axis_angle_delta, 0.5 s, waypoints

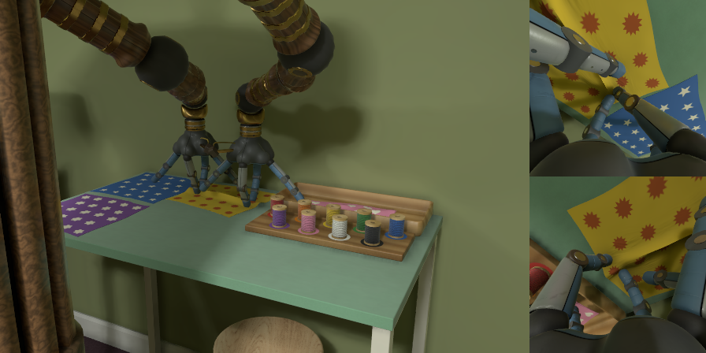R 771 35 798, -1 0 -100, 99 14 -1, 23, tips 0 -27 179, 145 0 158, 0 16 179, -145 0 159. L 783 222 799, 1 0 -100, -99 -14 -1, 4, tips 0 1 180, 146 0 158, 0 -23 179, -144 0 160. Base. Camera -404 -599 1232, 86 43 -27, 45 -89 0

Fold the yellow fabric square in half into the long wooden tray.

right position: 0.0 0.0 -0.2; gripper: 1.3; thumb: 0.0 0.7 -0.1; index: 0.0 0.0 0.0; middle: 0.0 -0.6 -0.1; ring: 0.0 0.0 0.0
left position: 0.0 0.0 -0.1; rotation: -0.24 0.76 0.60 0.5; gripper: 0.0; thumb: 0.0 -0.5 -0.3; index: -0.6 0.0 0.5; middle: 0.0 1.1 -0.4; ring: 0.4 0.0 0.4
base: 0.1 0.0 0.0
